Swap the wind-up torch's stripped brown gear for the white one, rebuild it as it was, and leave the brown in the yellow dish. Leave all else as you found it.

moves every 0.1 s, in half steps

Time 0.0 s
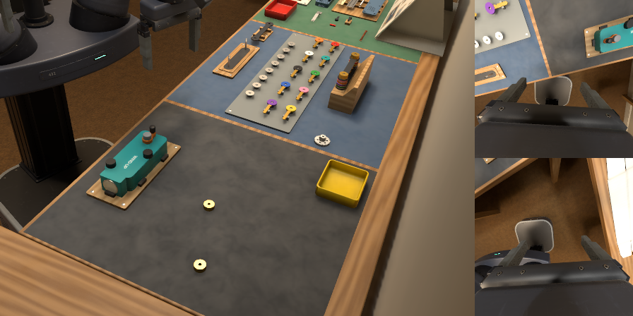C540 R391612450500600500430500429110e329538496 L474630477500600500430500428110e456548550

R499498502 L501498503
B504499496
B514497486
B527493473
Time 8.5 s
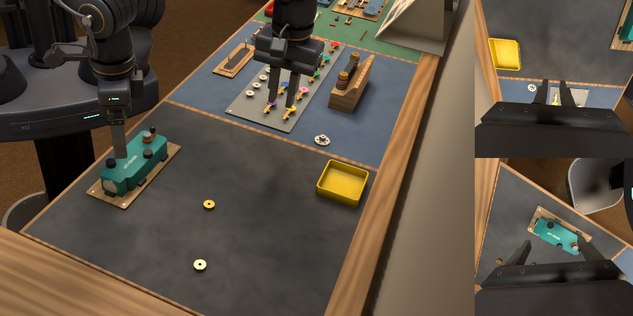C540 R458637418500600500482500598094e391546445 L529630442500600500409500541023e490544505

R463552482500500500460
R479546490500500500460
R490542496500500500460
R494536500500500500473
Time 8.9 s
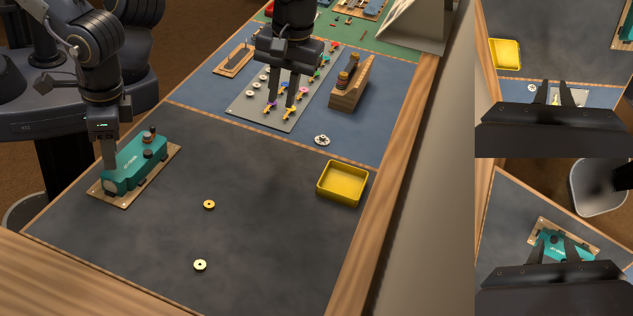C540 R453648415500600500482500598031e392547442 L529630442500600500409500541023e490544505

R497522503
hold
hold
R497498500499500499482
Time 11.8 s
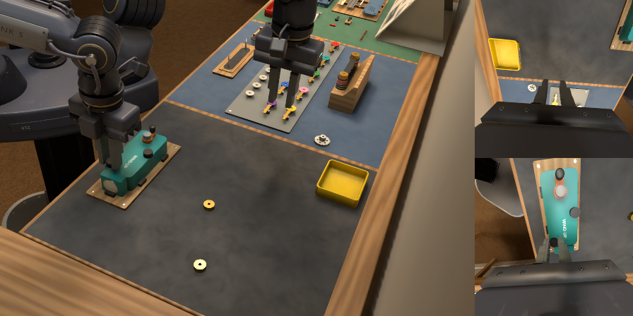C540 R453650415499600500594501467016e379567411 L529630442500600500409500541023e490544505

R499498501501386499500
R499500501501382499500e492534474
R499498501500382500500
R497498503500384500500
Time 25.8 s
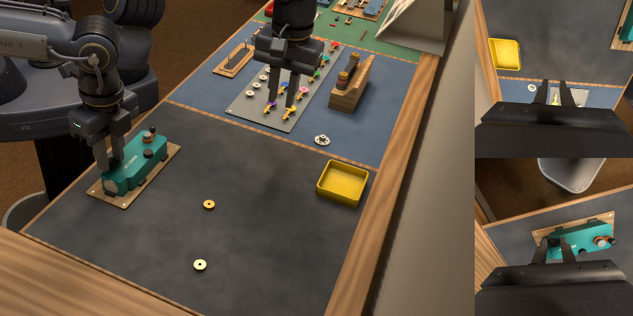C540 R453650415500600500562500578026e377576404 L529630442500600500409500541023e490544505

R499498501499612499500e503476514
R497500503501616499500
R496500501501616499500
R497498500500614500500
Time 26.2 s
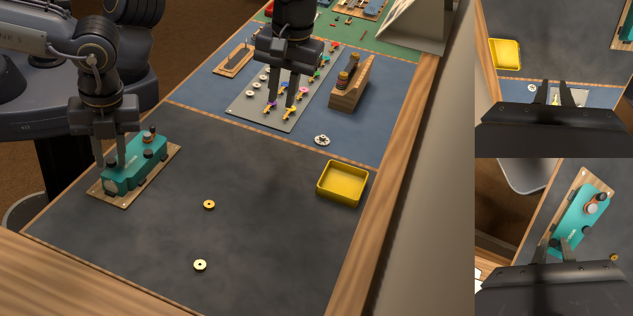C540 R453650416500600500598500518026e378570408 L529630442500600500409500541023e490543505

R499496501500616500500
R499498501500616500500e508480520
R499500501500614500500
R497500500500616500500
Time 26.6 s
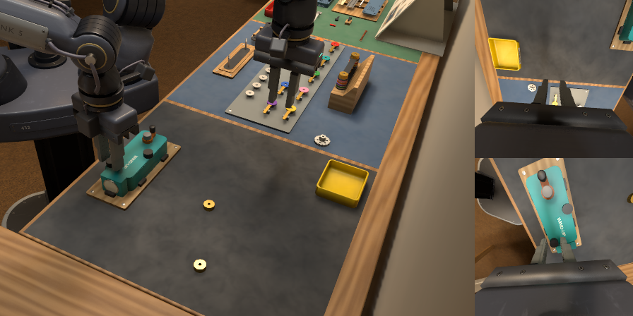C540 R453650416499600500572500431026e380565413 L529630442500600500409500541023e490544505

R497496500500616500500
R497498503500616500500
R499498501500616500500
R499500501501614499500e508484520
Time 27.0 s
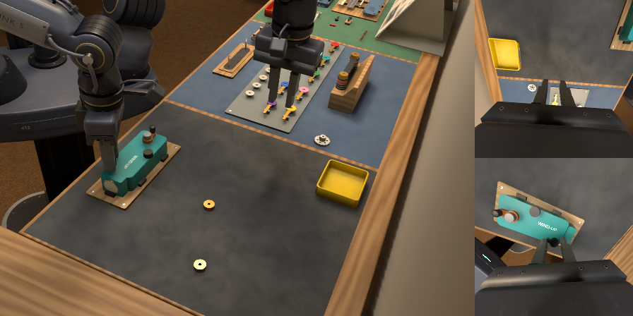C540 R453650416499600500496500400026e382559419 L529630442500600500409500541023e490544505

R497498500501616499500
R496498501500614500500
R497498503500614500500
R499498501500616500500
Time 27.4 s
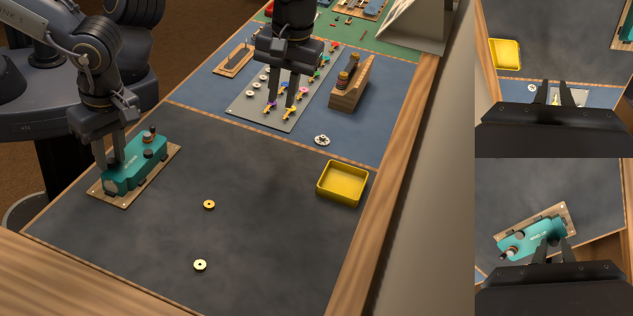C540 R453650416500600500423500436026e384555424 L529630442500600500409500541023e490544505

R497498500500616500500e512486524
R499500501500614500500
R499500501500616500500
R499498501500614500500
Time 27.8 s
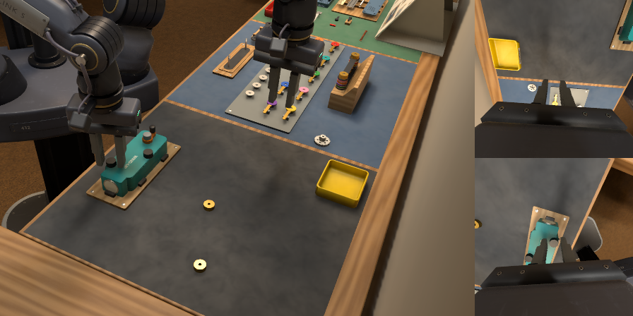C540 R453650416500600501401500516026e387552431 L529630442500600500409500541023e490544505

R497498500499614499500
R496498501499616499500
R497498500500616500500
R499498501500608500500e515494524
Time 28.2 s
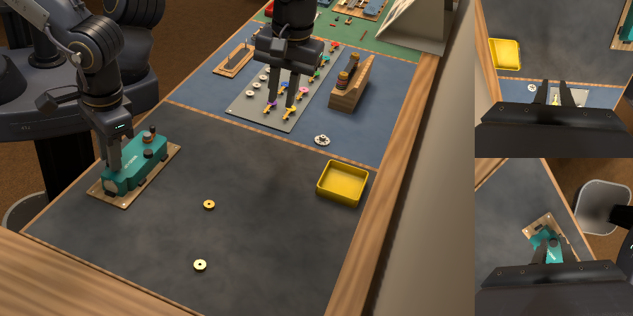C540 R453650416500600500447500585026e391549438 L529630442500600500409500541023e490544505

R499498501500566500500
R496498501500526500500
hold
hold
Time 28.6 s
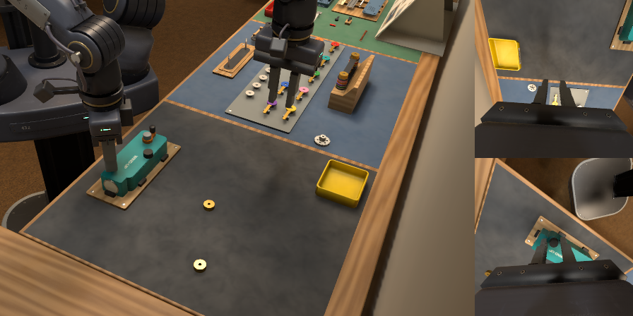C540 R453650416500600500474500597026e392549440 L529630442500600500409500541023e490544505

R499500501500498500484
R499500501500492500500
R497498500500454500500
R497498500500410500500
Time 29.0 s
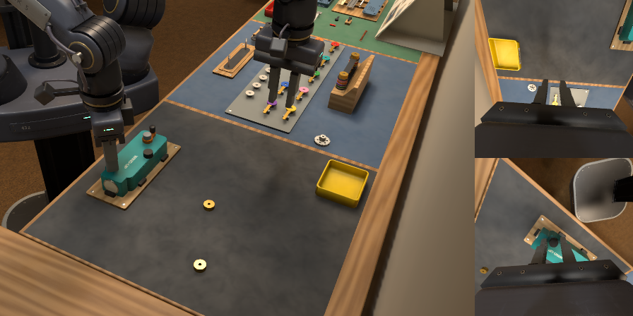C540 R453650416500600500461500592026e391549439 L529630442500600500409500541023e490544505

R497498500500390500500
R499500501501386499500
R499500501501384499500
R499498501500384500500
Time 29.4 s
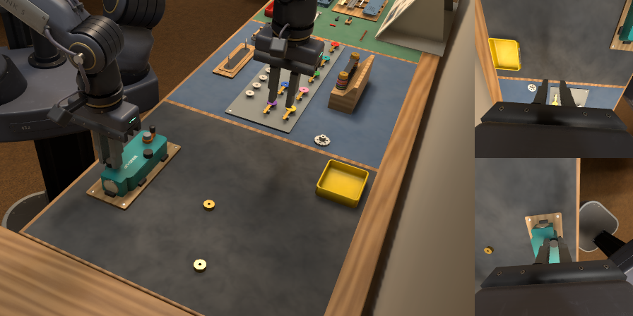C540 R453650415500600500406500534016e388551432 L529630442500600500409500541023e490544505

R499498501500384500492
R497500503500384500500e484520463
R497500503500386500500
R497500503500384500500
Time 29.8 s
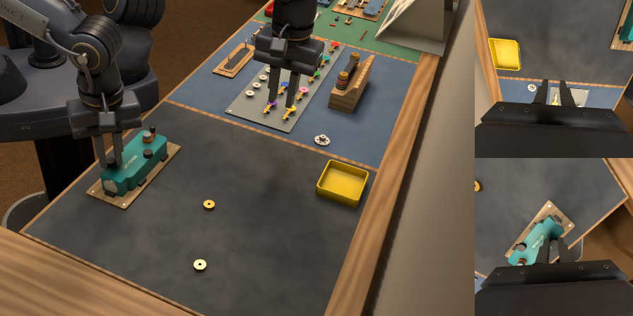C540 R453650416500600500412500452016e384555425 L529630442500600500409500541023e490544505

R499498501500386500500
R499498501500386500500
R499500501500384500500
R499500501500386500500e489526469
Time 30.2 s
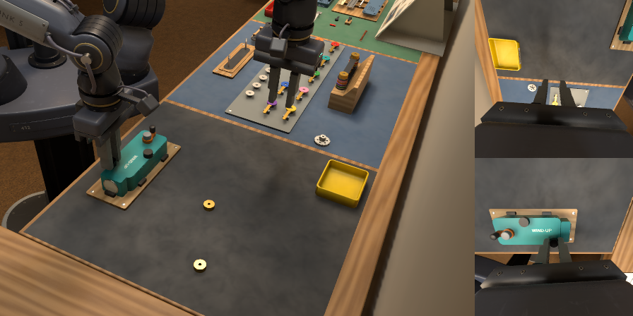C540 R453650415500600500477500403016e382559420 L529630442500600500409500541023e490544505

R497498503500384500500
R497498500500386500500
R497498500500384500500
R497498500500386500500
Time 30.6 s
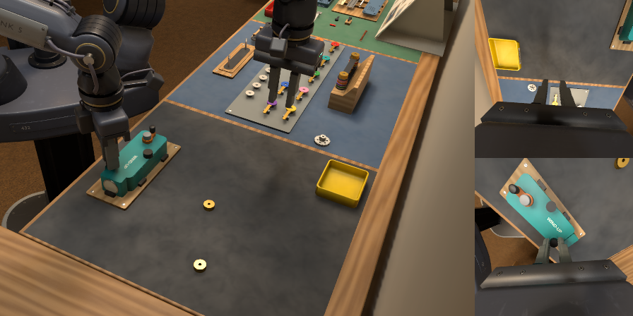C540 R453650415500600500557500418016e380564414 L529630442500600500409500541023e490544505

R497498503500384500500e493530473
R497498503500384500500
R499498501500384500500
R499500501500386500500
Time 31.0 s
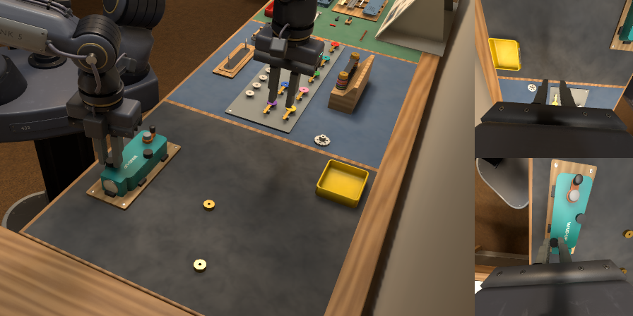C540 R453650416499600500599501489016e379569409 L529630442500600500409500541023e490544505

R499500501499386499500e495530477
R499498501499384499500
R499498501500384500500
R499498501500394500500
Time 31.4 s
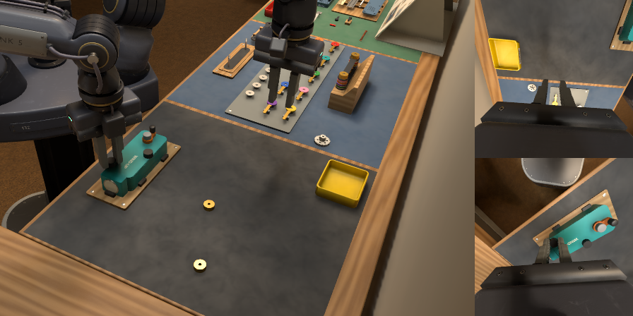C540 R453650416500600500574501567016e378575405 L529630442500600500409500541023e490544505

R499500501500432500500
R499500501499472499500
hold
R499498501500500500500
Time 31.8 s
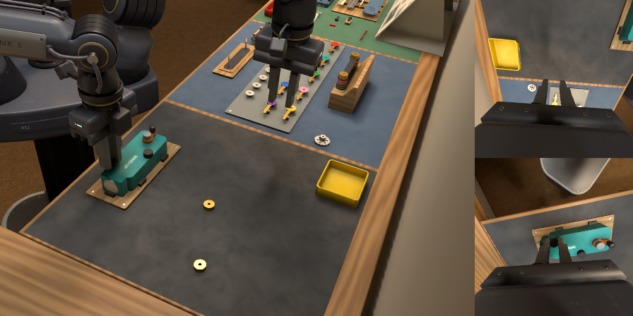C540 R453650416500600500551500586016e377577404 L529630442500600500409500541023e490544505

hold
hold
R499498501500500500510
hold
hold
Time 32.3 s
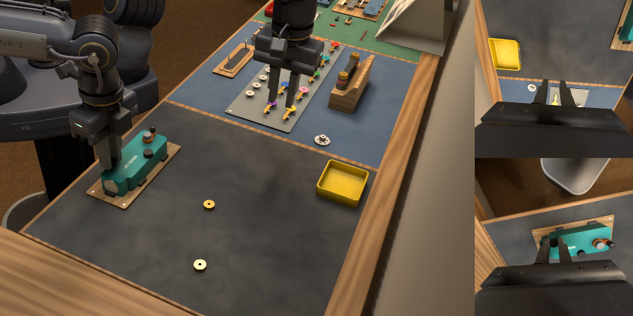C540 R453650415500600500551500586016e377577404 L529630442500600500409500541023e490544505

hold
R499500501499508499500
R497500500500548500500e500496503
R497498500500590500500
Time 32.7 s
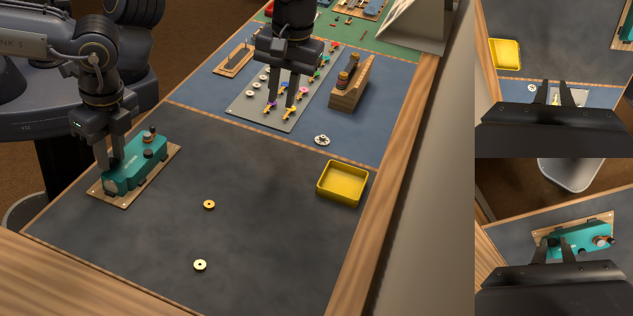C540 R453650416500600500563500578026e377576404 L529630442500600500409500541023e490544505

R497498500500608500500
R497498503500612500500e504476516
R497498503500618500500
R497500500500616500500
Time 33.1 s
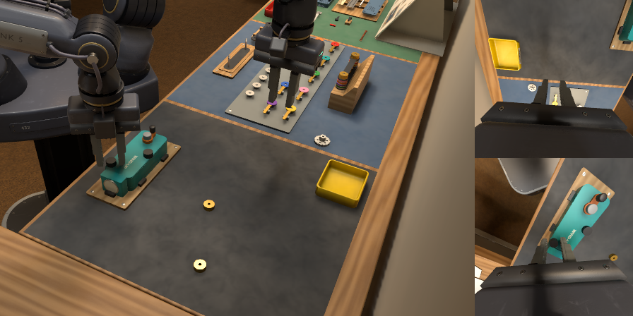C540 R453650416499600500600501508026e378571408 L529630442500600500409500541023e490544505

R497498500500616500500
R499498501500614500500e507478518
R499498501500616500500
R499500501500616500500
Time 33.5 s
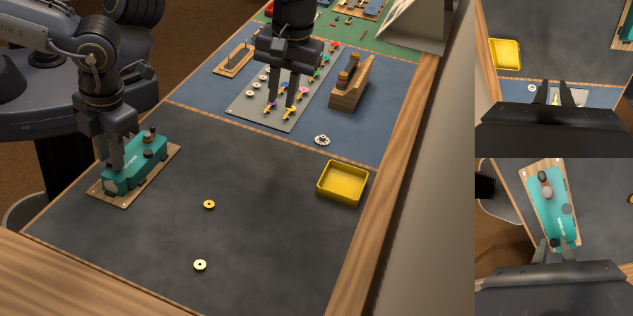C540 R453650416499600500572501430026e380565413 L529630442500600500409500541023e490544505

R497498500499614499500
R496498501500616500500
R497498503500616500500e508482523
R499498501500616500500
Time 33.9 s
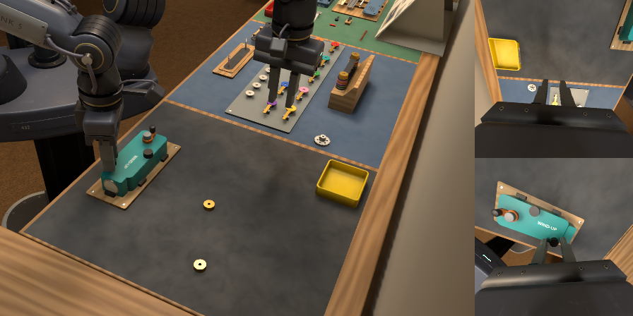C540 R453650416499600500506500400026e382560418 L529630442500600500409500541023e490544505

R497498500500614500500
R497498500500616500500
R499500501500616500500
R499498501500616500500
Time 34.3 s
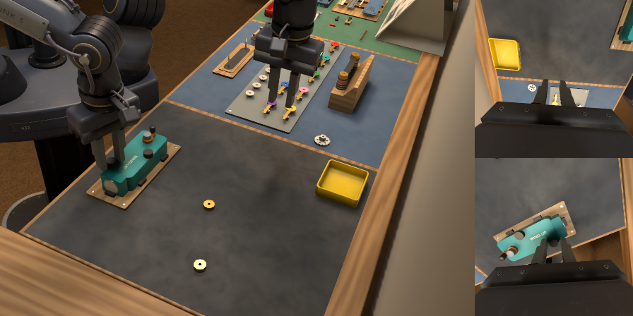C540 R453650416499600501422500437026e384555424 L529630442500600500409500541023e490544505

R499498501499614499500e511484523
R497498500499614499500
R497500500501614499500
R499500501501612499500
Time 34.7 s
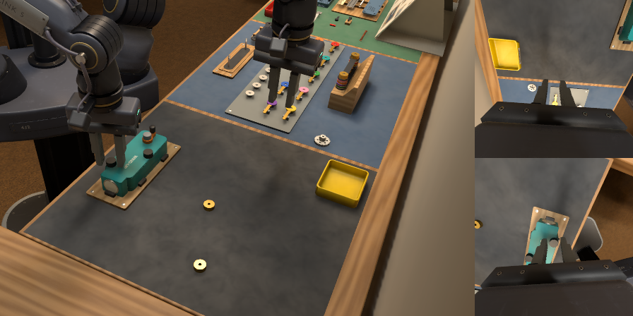C540 R453650416500600500401500516026e387552430 L529630442500600500409500541023e490543505

R499498501500614500500
R496498501500618500500
R497498500500614500500
R497498500500608500500
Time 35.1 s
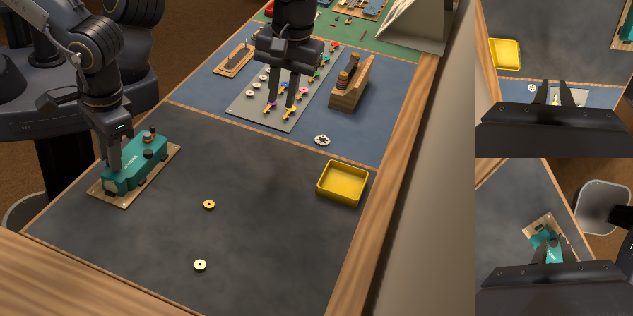C540 R453650416500600500446500584026e390549438 L529630442500600500409500541023e490544505

R499498501500568500500
hold
hold
hold
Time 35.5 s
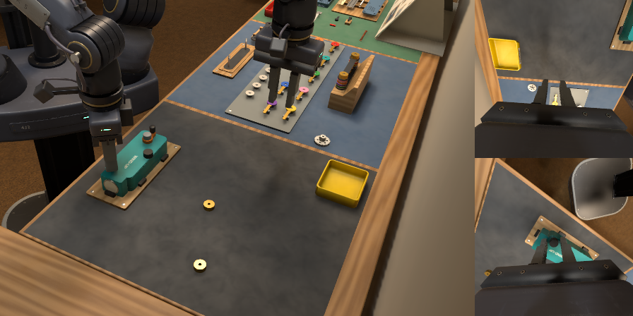C540 R453650416500600500474500597026e392548440 L529630442500600500409500541023e490544505

R497498500500500500484
R497498500500492500500e494504491
R497498500499452499500e489506480
R497498503499410499500
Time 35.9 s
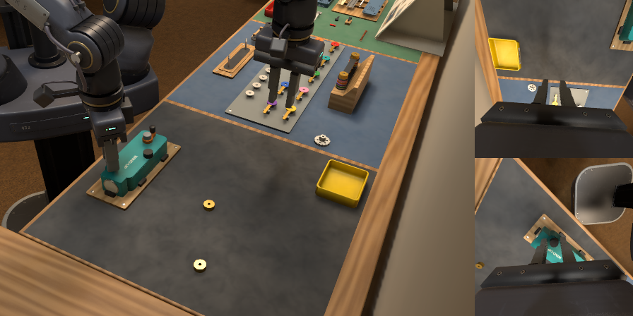C540 R453649415501600500452500588026e391549438 L529630442500600500409500541023e490544505

R497498503500390500500
R497500500500386500500
R497500500500386500500
R499500501500384500500e484518463
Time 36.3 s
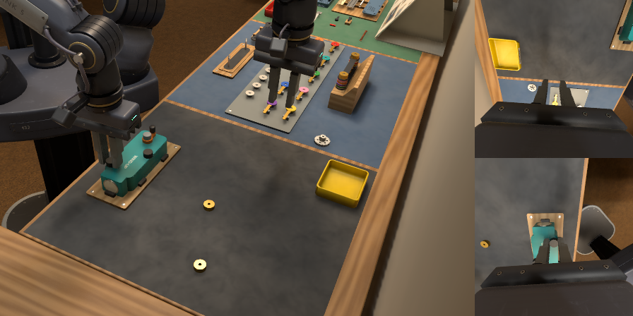C540 R453650416500600500403500524017e387551432 L529630442500600500409500541023e490544505

R499498501500384500500
R499498501500384500500
R497498503500386500493
R497498503500384500500
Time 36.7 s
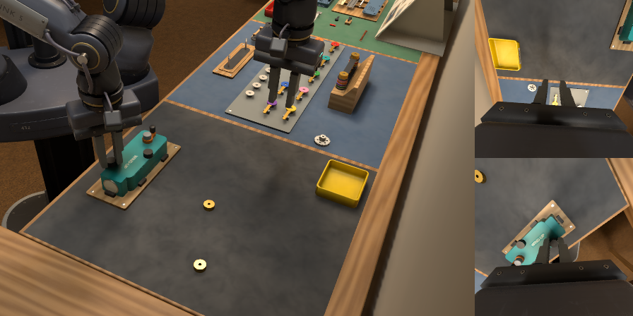C540 R453649416500600500412500453016e384554425 L529630442500600500409500541023e490544505

R499500501500384500500
R499500501500384500500e489524466
R499498501500386500500
R497498503500386500500
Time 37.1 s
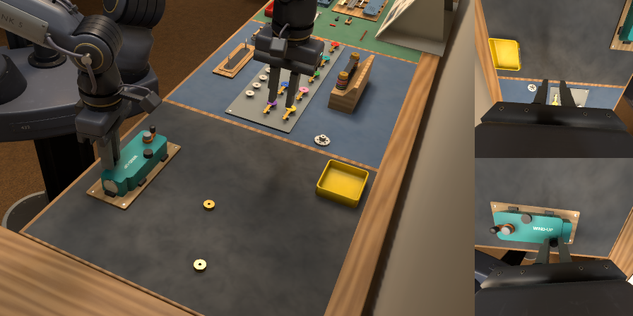C540 R453649415499600501487500401016e382559419 L529630442500600500409500541023e490543505

R497498503499384499500
R499500501499384499500e489528472
R499500501500386500500
R499498501500386500500
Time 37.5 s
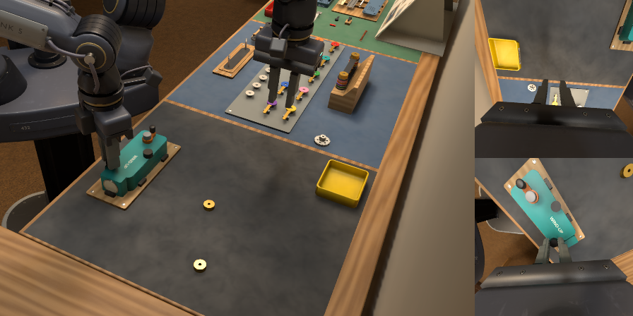C540 R453649416499600500558500418016e380564413 L529630442500600500409500541023e490544505

R499498501500386500500
R499498501500386500500
R499498501500384500500e492530474
R499500501501384499500
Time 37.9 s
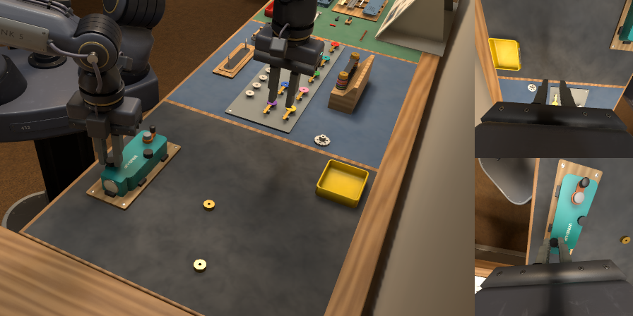C540 R453649416499600499600501499016e379569409 L529630442500600500409500541023e490544505

R499500501501384499500
R499498501500384500500
R499498501500384500500e495530480
R499498501501392499500
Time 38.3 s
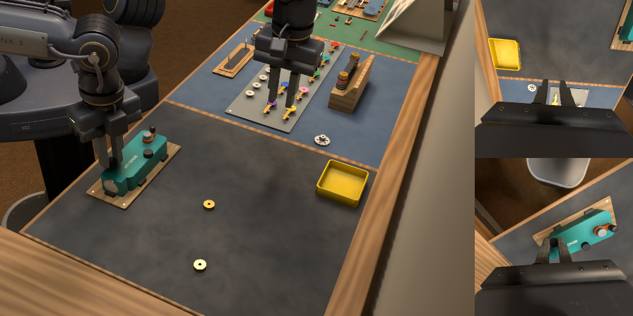C540 R453649415499600500567501574016e378575405 L529630442500600500409500541023e490544505

R499500501501432499500
hold
R499498501499496499500
hold
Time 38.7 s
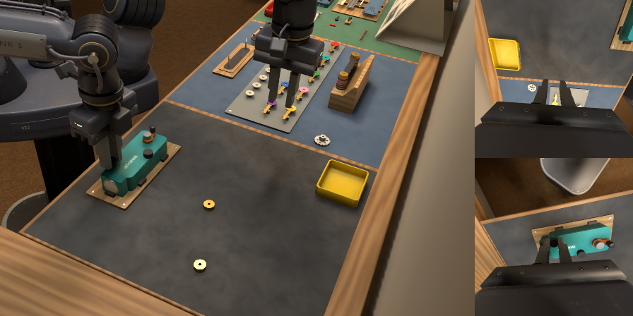C540 R453649416500600500551500586016e377577403 L529630442500600500409500541023e490544505

R499498501500500500510
hold
hold
hold
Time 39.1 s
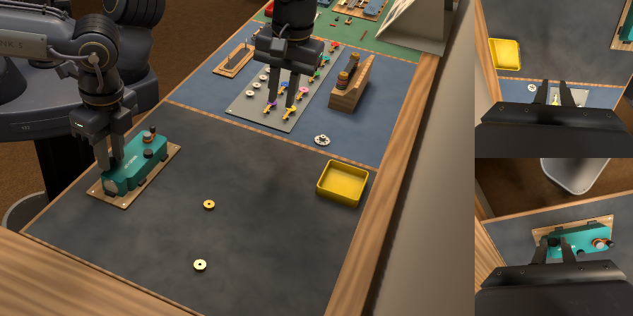C540 R453649416500600500551500586026e377577404 L529630442500600500409500541023e490544505

R497498500500506500500
R496490501500532500500
R499478501500562500500
R500472503499588499500e500472517
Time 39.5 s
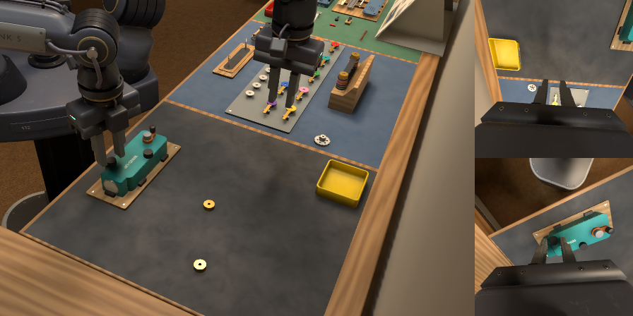C540 R453647416500600500569500572026e377574405 L529630442500600500409500541023e490544505

R501472504500602500500e504472518
R508478506500610500500e512472521
R515486510500612500500e521474524
R518494513500610500500e525480526
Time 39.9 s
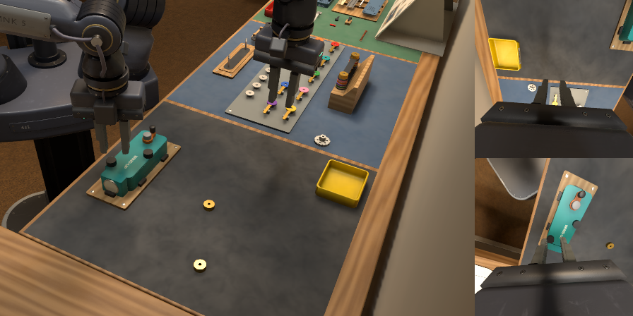C540 R456643417499600500600501493026e379568410 L529630442500600500409500541023e490543505

R521496513500610500500e528482526
R524498513500610500500e529484524
R522500514500610500500
R522500514500610500500
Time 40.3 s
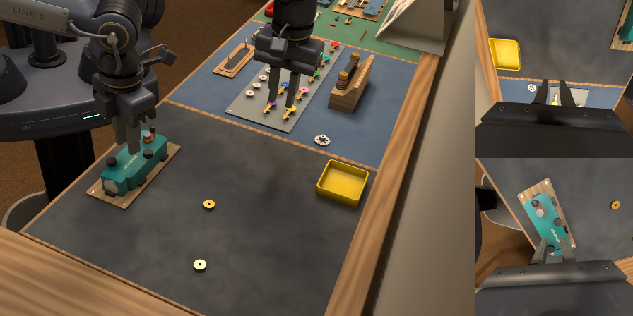C540 R461643420499600500564501423026e385565415 L529630442500600500409500541023e490544505

R524498516499612499500
R522498514499608499500
R521500513500608500500
R518502510501608499500e524494522
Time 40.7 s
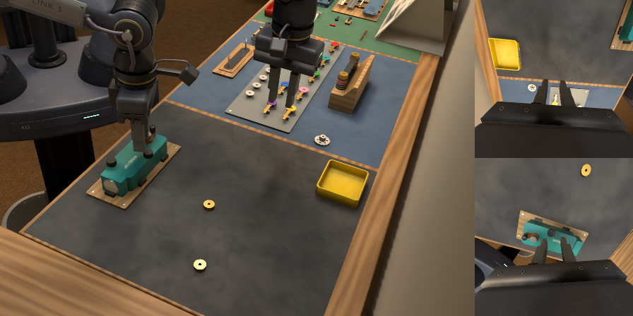C540 R467643422499600500489500401026e392561422 L529630442500600500409500541023e490544505

R514508509501610499500e519494520
R507514507500610500500e518492521
R503518506500608500500e517492523
R500522503500608500500
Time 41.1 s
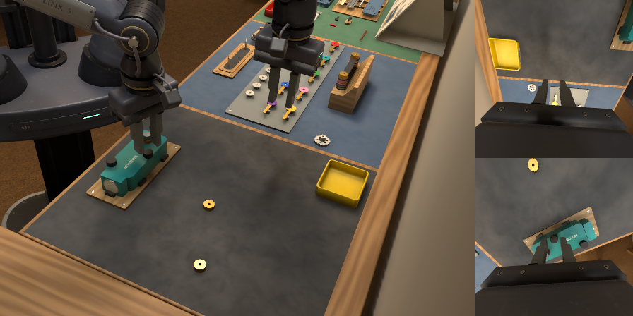C540 R469647424500600501421500439026e395559427 L529630442500600500409500541023e490544505

R497522500500610500500
R497518500500610500500
R497510500499608499500
R499504501499612499500
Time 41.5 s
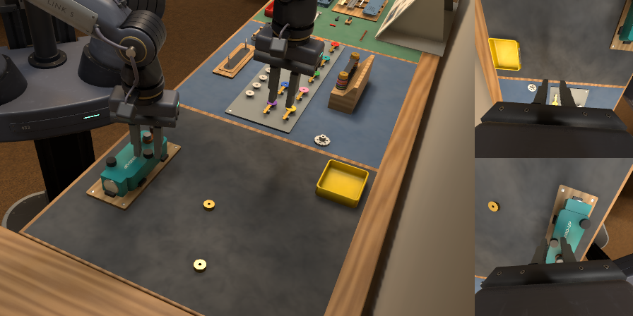C540 R469650423500600500401500516026e399557433 L529630442500600500409500541023e490544505

R497500503500608500500e511490526
R496498501500608500500
R497498500500608500500
R499498501499602499500
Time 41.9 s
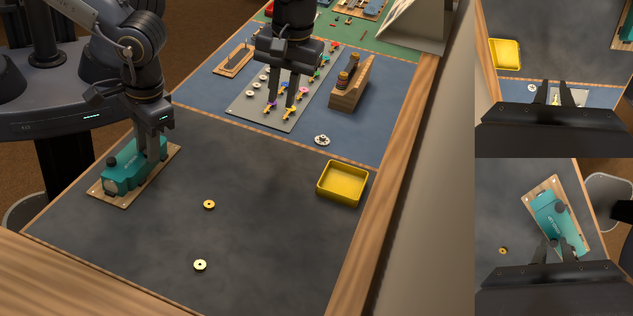C540 R469650424500600500441500581026e401554440 L529630442500600500409500541023e490544505

R499498501499586499500
R497498500500552500500
R497500500500518500500
R497500500
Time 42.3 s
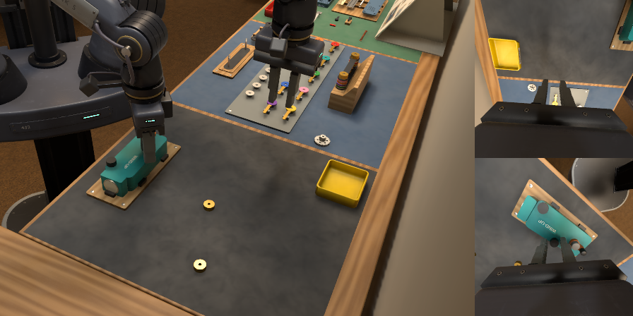C540 R469650423500600500470500596026e403553444 L529630442500600500409500541023e490544505

hold
R497498500500498500482
hold
hold
R497498503
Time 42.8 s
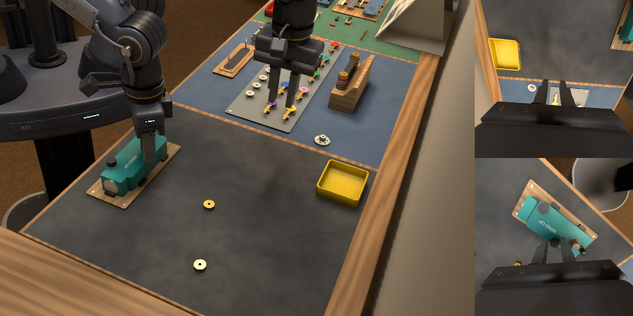C540 R469650423500600500470500595019e403553444 L529630442500600500409500541023e490544505

hold
hold
R499498501500492500500
R499498501500452500500
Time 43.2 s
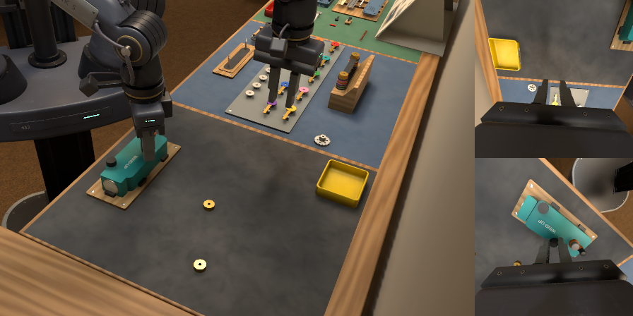C540 R469650424500600500468500595016e403553444 L529630442500600500409500541023e490544505

R499498501500410500500e486510466
R499498501501386499500
R497498500501384499500
R499498501500386500500
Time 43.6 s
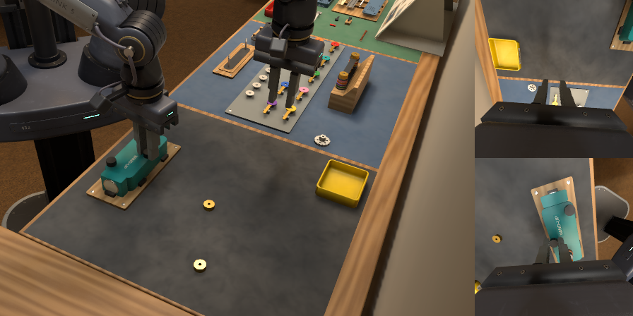C540 R469650423500600500412500548016e400555436 L529630442500600500409500541023e490544505

R499498501500384500500
R499498501500382500500
R497498500500382500500
R496498501500382500500e489522463
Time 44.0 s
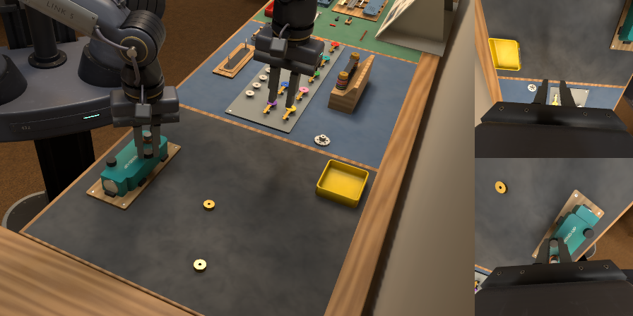C540 R469650423500600500406500466016e398558430 L529630442500600500409500541023e490544505

R497498503500380500500
R499498501500384500500
R499498501500384500500
R497498500500384500500
